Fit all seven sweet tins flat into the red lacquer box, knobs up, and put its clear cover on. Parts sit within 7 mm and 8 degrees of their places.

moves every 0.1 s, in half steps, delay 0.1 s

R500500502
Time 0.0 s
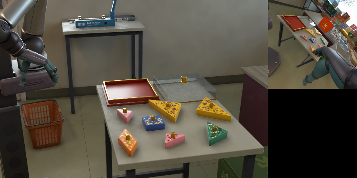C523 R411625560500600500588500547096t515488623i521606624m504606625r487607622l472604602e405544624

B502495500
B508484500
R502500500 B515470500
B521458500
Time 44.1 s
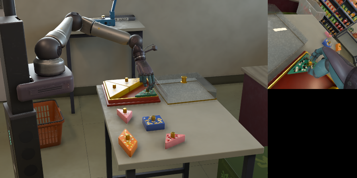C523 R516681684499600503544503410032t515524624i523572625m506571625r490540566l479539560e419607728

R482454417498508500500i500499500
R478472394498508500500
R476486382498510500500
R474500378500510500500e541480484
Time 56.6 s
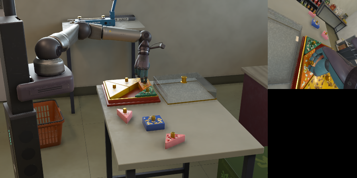C523 R514684713501600504486504401018t515533623i521566623m505565621r490540566l479539560e428618726

Ri500502501
Ri500500501m500502502
Rt499498500m500501501
Ri500500501m500500501
Ri500501501
Rm500500501
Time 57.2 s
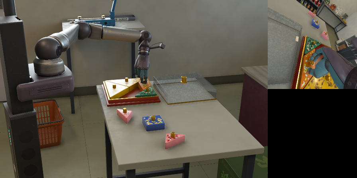C523 R514684713501600504486504401030t511524624i521570625m504570624r490540566l479539560e428618726

Ri500501501m500501501
Rt504499500i503502500m502503501
R500486496i503500500m502500501
R499472494i502499500m502499501e496496500
R501452486
R503442472
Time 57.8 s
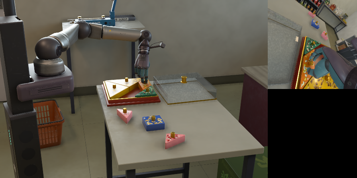C523 R514683713501600504485504401032t515523624i524571625m506571625r490540566l479539560e428617726

R508444443498500500500
R514458414
R518474392e516490494
R521486381
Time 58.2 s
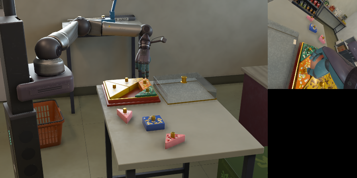C523 R515674705501600503486504401031t515523624i524570625m506570625r490540566l479539560e428613726

R522498375
R522506373
R520512373498500500500e541510484
R520514373
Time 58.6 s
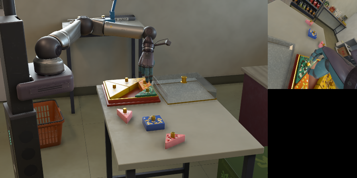C523 R520673684501600503486504401031t515523624i524570625m506570625r490540566l479539560e433612724

R520518373
R522518373
R522518373e561510468
R522516373498500500500
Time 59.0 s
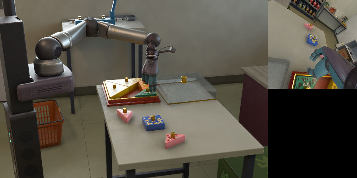C523 R524676661501600503486503401031t515523624i524570625m506570625r490540566l479539560e442613720

R520514373
R520512373
R520510373e569510447
R520508373
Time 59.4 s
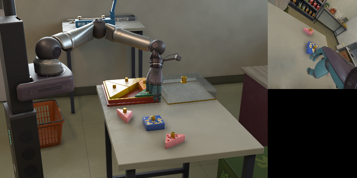C523 R528678639500600502486502401031t515523624i524570625m506570625r490540566l479539560e454613713

R520506373498500500500
R522504373
R522504373
R520504373498500498500e563510422
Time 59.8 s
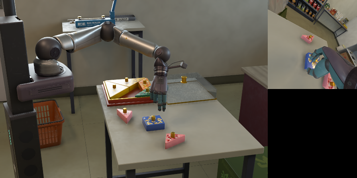C523 R532680617500600502486502401031t515523624i524570625m506570625r490540566l479539560e467614702

R520504375
R520502375
R518502380
R517504386
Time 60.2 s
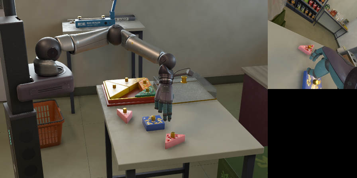C523 R536681595500600501486501401031t515523624i524570625m506570625r490540566l479539560e478615687

R515504404498500500500e536514420
R511506425e526518437
R507504451
R503504472
